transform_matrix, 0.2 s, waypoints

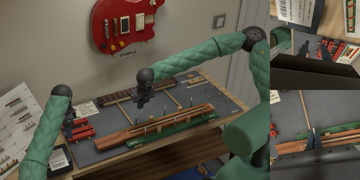R 692 133 140, 28 0 -96, 0 -100 0, 4. L 676 508 133, 0 0 -100, 100 0 0, 40. Base. Camera -478 721 1150, 74 -35 -57, -44 -90 -1
right matrix: 0.961 -0.005 0.276 0.692 -0.005 -1.000 -0.001 0.133 0.276 0.000 -0.961 0.140; gripper: 0.004
left matrix: 0.003 1.000 -0.002 0.676 1.000 -0.003 -0.001 0.508 -0.001 -0.002 -1.000 0.133; gripper: 0.040
base: 0.000 0.000 0.000

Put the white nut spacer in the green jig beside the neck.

right matrix: 0.962 -0.003 0.274 0.664 -0.004 -1.000 0.001 0.187 0.274 -0.002 -0.962 0.138; gripper: 0.000
left matrix: 0.003 1.000 -0.002 0.677 1.000 -0.003 -0.001 0.508 -0.001 -0.002 -1.000 0.132
